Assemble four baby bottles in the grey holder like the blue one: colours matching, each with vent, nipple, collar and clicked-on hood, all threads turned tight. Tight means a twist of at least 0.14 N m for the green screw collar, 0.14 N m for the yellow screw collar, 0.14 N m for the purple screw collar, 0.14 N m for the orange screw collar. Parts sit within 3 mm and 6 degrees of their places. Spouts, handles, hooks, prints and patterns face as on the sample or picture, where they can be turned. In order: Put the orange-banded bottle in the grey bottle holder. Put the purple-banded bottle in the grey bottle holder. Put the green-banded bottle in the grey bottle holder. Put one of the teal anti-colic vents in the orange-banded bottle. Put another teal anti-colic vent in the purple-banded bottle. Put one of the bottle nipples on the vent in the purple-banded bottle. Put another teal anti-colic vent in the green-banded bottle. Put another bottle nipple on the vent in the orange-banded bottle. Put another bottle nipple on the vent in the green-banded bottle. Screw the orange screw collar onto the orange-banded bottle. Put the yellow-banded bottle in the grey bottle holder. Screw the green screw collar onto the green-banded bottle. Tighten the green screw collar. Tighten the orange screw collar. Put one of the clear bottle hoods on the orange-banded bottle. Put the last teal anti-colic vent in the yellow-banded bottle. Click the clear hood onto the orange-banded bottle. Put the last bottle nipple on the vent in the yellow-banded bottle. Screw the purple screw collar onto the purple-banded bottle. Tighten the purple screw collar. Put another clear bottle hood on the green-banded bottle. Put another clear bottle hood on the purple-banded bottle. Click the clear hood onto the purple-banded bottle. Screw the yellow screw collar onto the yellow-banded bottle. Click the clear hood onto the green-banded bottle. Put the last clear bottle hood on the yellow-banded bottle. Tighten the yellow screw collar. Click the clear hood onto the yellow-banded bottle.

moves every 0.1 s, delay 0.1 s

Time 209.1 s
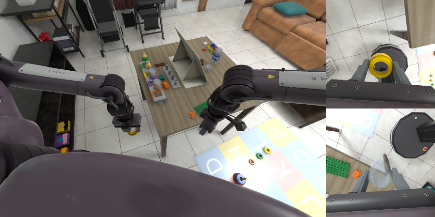C558 R550632305500600500440500420052e610534273 L464646309500600500600500501055e397546304 E514557

B496505497
B501503501
B506508507
B512515513
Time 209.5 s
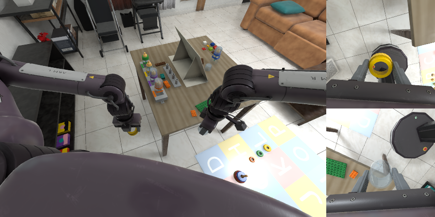C558 R550632305500600500440500420052e609534274 L464646309500600500600500501055e396546304 E514557

B517523519
B522529525
B526536530
B531541534
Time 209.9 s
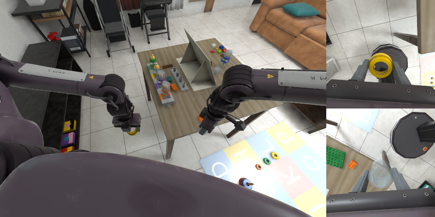C558 R549632305500600500440500420052e607534277 L463646309500600500600500501055e393547305 E514557

B534545538
B536549542
B537552545
B539554546
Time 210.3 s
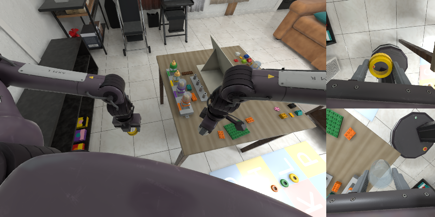C558 R549632304500600500440500420052e606534278 L463646308500600500600500501055e392546305 E514557

B540555546
B540556547
B539555546
B538552544
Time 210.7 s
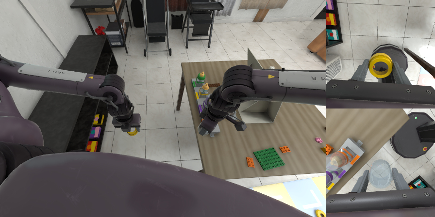C558 R549632304500600500440500420052e606534277 L463646308500600500600500501055e393546304 E514557

B536549542
B534545539
B530540534
B526535530
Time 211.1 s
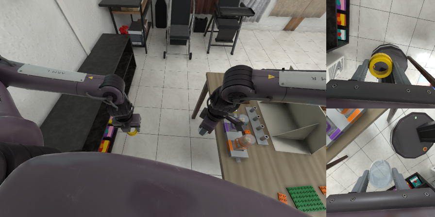C558 R550632304500600500440500420052e608534275 L464646308500600500600500501055e395546303 E514557

B522529525
B517522519
B512515513
B506509508
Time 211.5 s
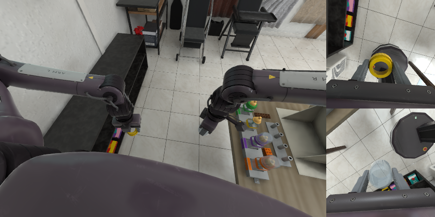C558 R550632304500600500440500420052e610534272 L464646308500600500600500501055e397546303 E514557

hold
hold
hold
hold
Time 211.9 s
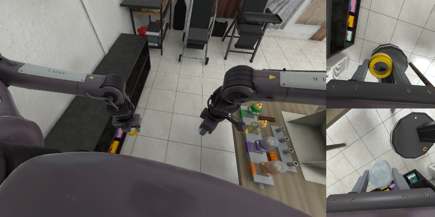C558 R550632304500600500440500420052e610534273 L464646308500600500600500501055e397546304 E514557

hold
hold
hold
hold
